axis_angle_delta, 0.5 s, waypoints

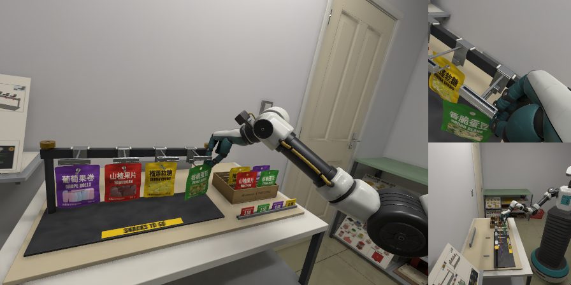R 675 -391 1027, 31 12 -94, 86 -46 23, 0, tips 15 40 124, 23 52 126, 7 52 125, -10 43 56, -22 42 51. Base. Camera 497 151 1230, 30 -92 -24, -93 -34 14

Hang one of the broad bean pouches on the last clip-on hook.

position: 0.8 -0.7 -0.1; rotation: 0.37 0.23 -0.90 3.5; gripper: 0.0; thumb: 0.2 1.5 -0.6; index: -0.1 -0.9 -0.3; middle: -0.1 -0.7 -0.4; ring: 0.0 0.0 0.0; little: 0.0 0.0 0.0
base: 0.0 0.0 0.0
